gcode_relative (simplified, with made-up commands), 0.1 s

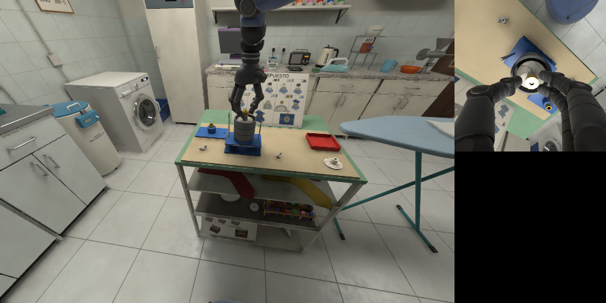R 745 -8 198, 0 0 -100, -54 84 0, 30, tips 0 -27 176, 15 26 178, -15 26 178. Base. Camera 141 7 464, 77 8 -63, 11 -99 0

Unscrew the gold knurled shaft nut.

G91 G1 X-0.8 Y-0.5 Z-0.2 A-0.2 B-0.1 C-10.8 S30.0
